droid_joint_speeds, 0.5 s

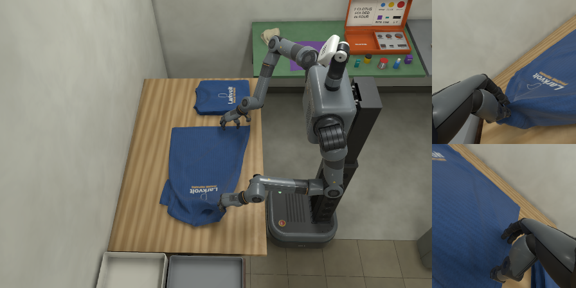R joints 46 66 -103 101 -8 -38 114, 490 -239 43, 0 1 -100, 100 2 1, 65, tips 17 6 124, 27 87 125, 6 88 125, -16 87 121. L joints -16 13 -5 110 5 -39 9, 513 314 119, 29 0 -96, -96 -3 -29, 0, tips 16 -38 125, 24 -54 125, 6 -52 127, -13 -48 121. Torso joints 815. Base. Camera 443 1104 1758, 6 -58 -81, -100 -4 -5

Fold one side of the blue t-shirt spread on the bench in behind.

[-0.07, -0.12, 0.01, -0.18, -0.09, 0.05, 0.08, 0.32, 0.000, 0.000, 0.000, 0.000, 0.000, 0.000, 0.000, 0.000, 0.000, 0.000, 0.000, 0.000, 0.00, 0.00, 0.00, 0.00, 0.00, 0.00, 0.00, 1.00, 0.000, 0.000, 0.000, 0.000, 0.000, 0.000, 0.000, 0.000, 0.000, 0.000, 0.000, 0.000, 0.000, 0.000, 0.000, 0.000]
